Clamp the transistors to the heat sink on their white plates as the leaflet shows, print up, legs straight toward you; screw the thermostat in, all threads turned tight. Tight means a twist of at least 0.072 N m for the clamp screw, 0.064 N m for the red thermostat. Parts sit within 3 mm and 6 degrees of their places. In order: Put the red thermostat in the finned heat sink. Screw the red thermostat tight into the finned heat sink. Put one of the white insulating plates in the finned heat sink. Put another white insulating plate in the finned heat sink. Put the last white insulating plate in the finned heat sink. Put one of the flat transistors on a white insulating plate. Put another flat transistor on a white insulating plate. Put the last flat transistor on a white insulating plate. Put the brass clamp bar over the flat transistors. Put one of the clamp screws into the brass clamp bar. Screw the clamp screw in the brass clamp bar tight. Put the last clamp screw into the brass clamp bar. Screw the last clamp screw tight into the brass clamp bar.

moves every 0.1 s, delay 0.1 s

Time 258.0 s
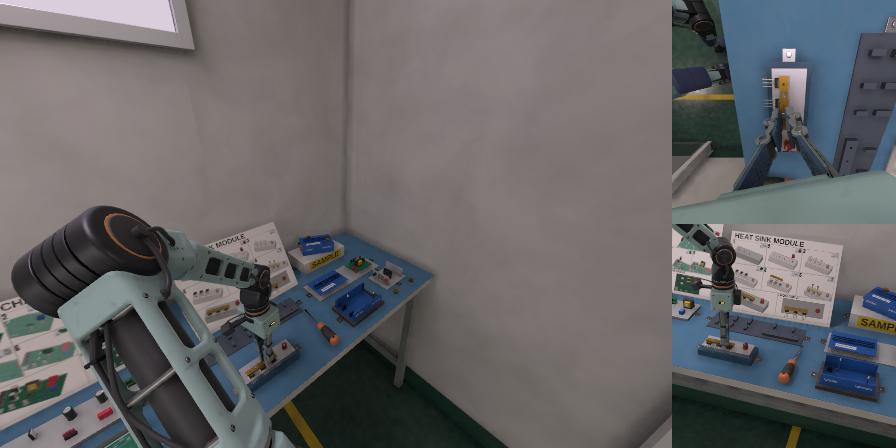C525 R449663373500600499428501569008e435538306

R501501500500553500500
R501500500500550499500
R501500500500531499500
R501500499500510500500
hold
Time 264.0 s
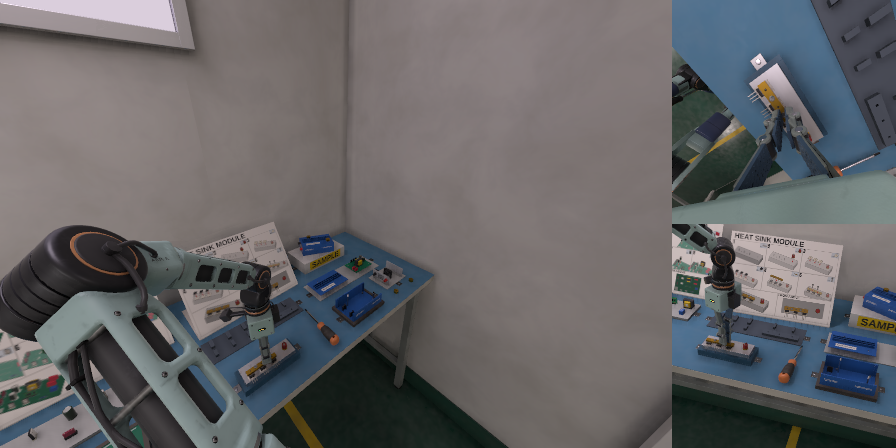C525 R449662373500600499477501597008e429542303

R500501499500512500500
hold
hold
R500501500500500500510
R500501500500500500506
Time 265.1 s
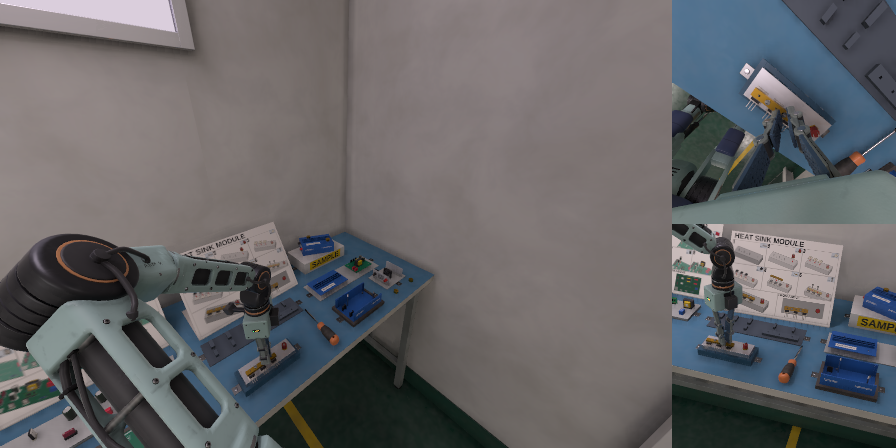C525 R449662373500600500487500599013e429543303

R499496499500496500500
R498496498500490500500
R495497496500479500500
R493498494500468500505e506491496
R492499493500461500500
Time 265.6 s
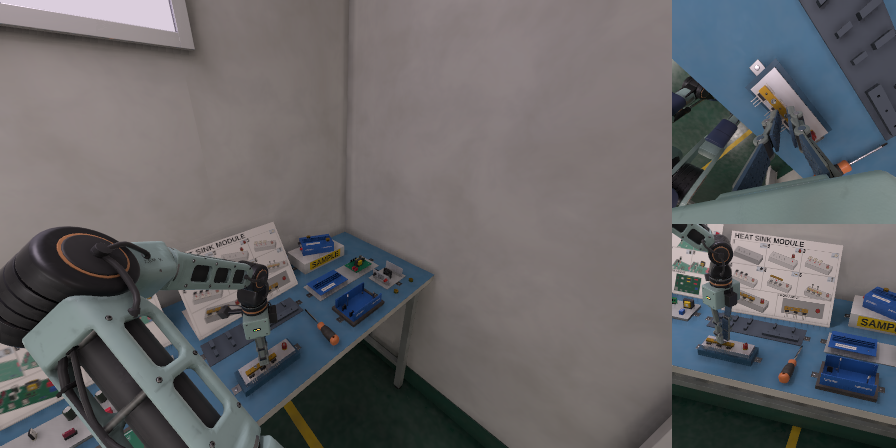C525 R447661371500600499458501591014e431540301

R491500492500458500500
R492500493500459500500
R494500494500462500500
R495501496500471500500
R496502497500482500500
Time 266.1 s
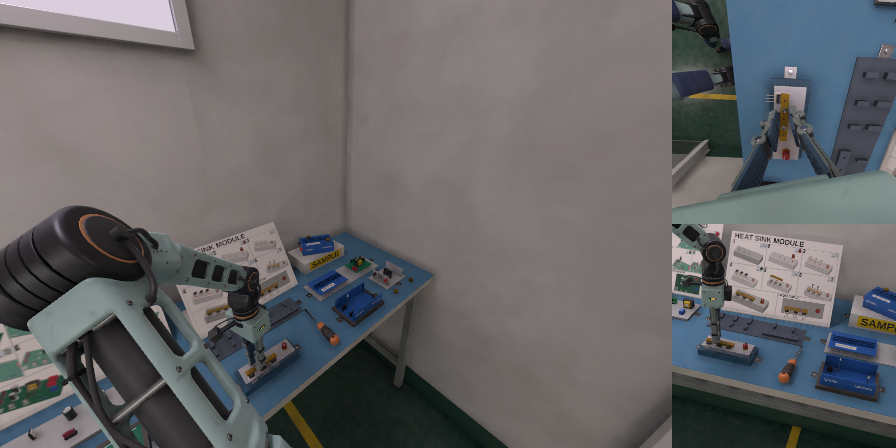C525 R443661367501600499409501541019e437534301

R498503498500492500500
R500504499500498500500
hold
R500502500
hold
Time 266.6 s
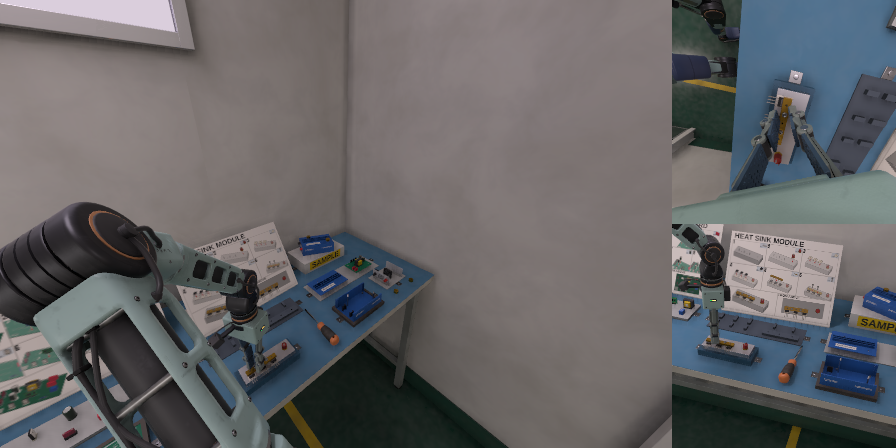C525 R443662367501600500406501534019e437534302

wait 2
R500501500500500500491
R500501500500500500491
R500501500500500500491
R500500500500500500491
hold
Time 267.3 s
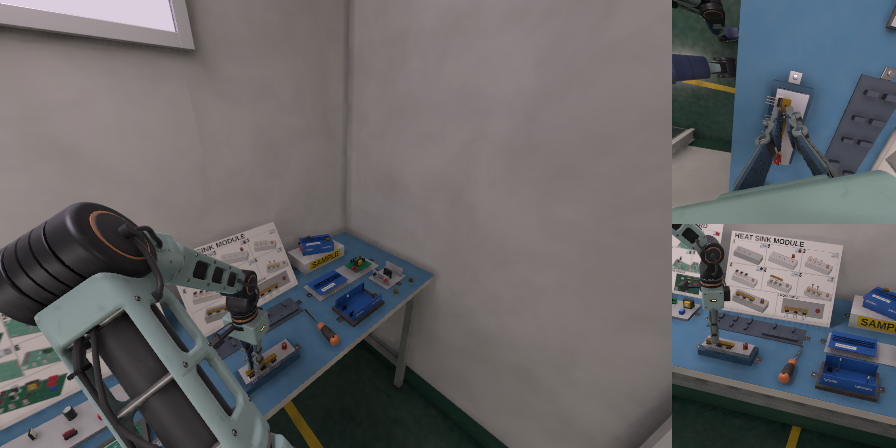C525 R443663367500600500406500534008e437534302

hold
R501500500
hold
R501500500500510500500
R501500500500527500500e487509495
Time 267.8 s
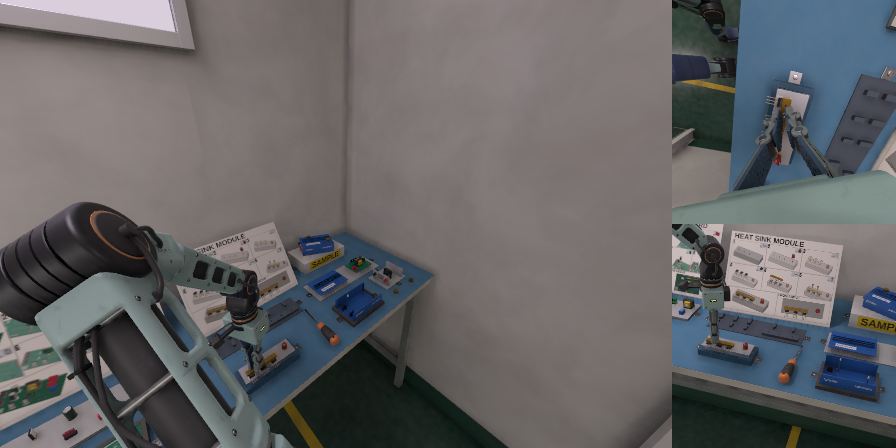C525 R443663367500600500408500539008e437534302

R501501500499539500500
R501501500500543499500
R501501500500544499500
R501501500500543499500
R501501500500534500500
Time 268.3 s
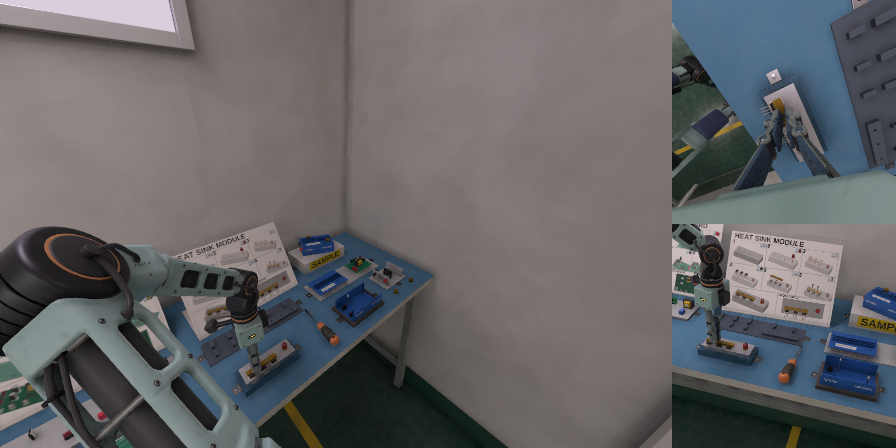C525 R443663367501600500468501595008e429540298

R500501499500516500500
hold
hold
R500501499500500500510
R500501499500500500506
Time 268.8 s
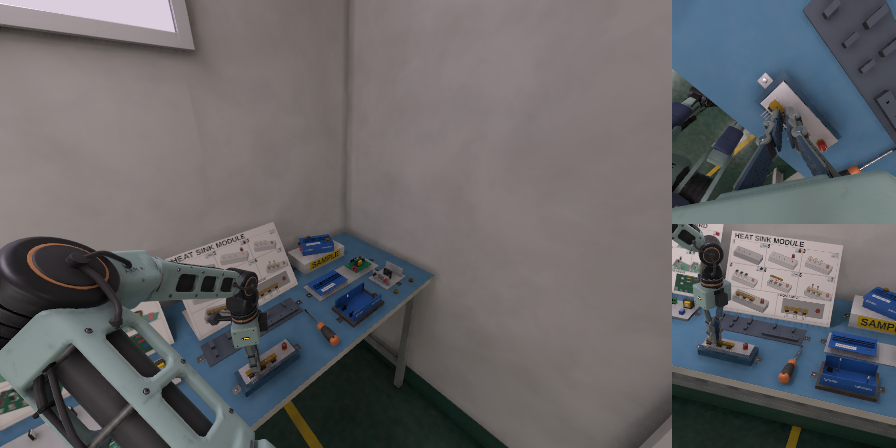C525 R443663367500600500475500597010e428541298

hold
hold
hold
hold
hold
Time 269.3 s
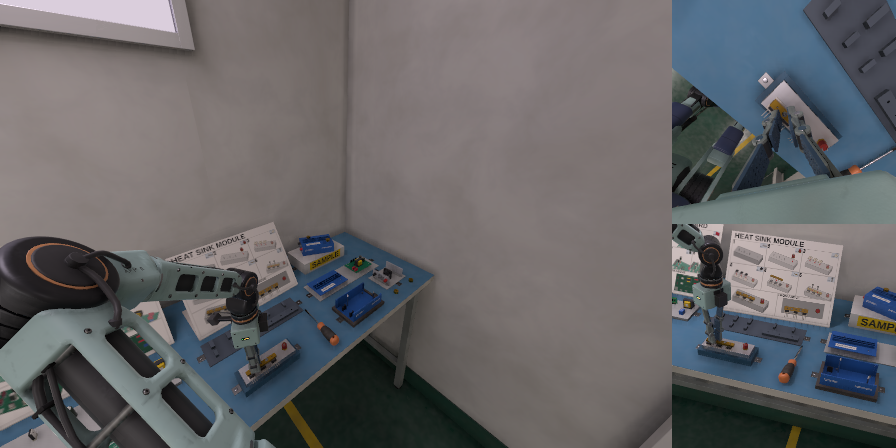C525 R443663367500600500475500597013e428541297

hold
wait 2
R500494500
R500485500499502501500e502496494
R500474502499512505500
R501466503499524509540
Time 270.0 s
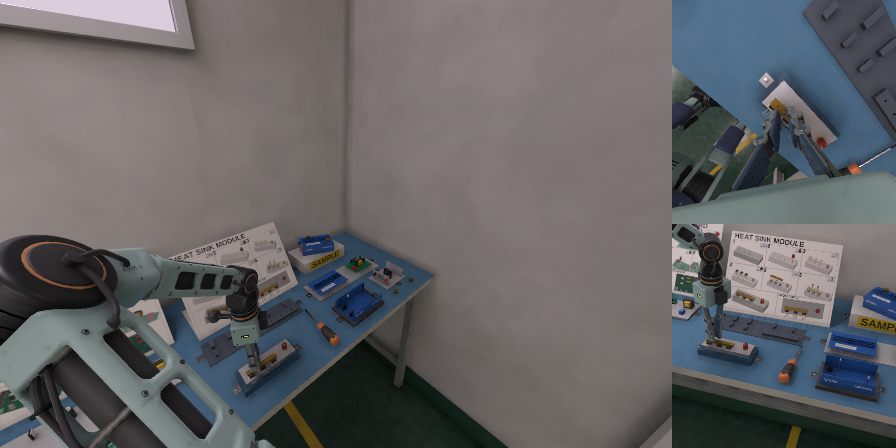C525 R443658367499600499479501598014e430538296

R505463506500533513540
R508464510502538515540
R511473514504541515540e518482492
R512483515506541515540e513486490
R509494511507536512540e509490487
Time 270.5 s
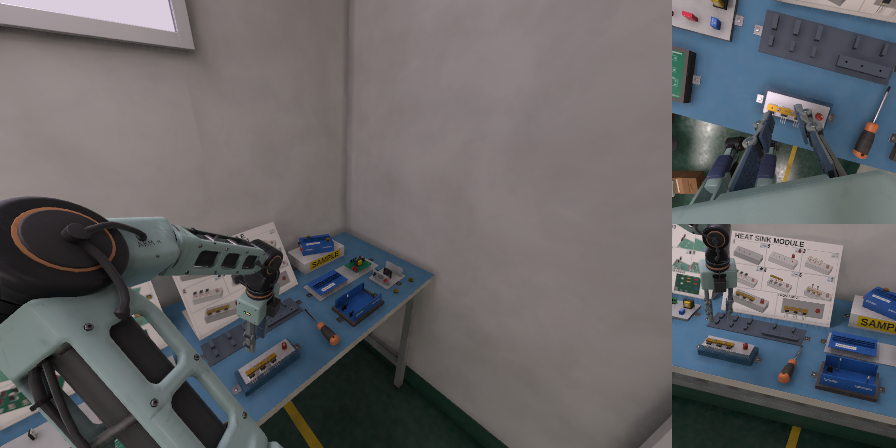C525 R447640373474595516552499585059e440527291

R506500507507529509540e505493486
R503502504504517505540e501497491
R501502502501506501540
R500501501500500499536
hold
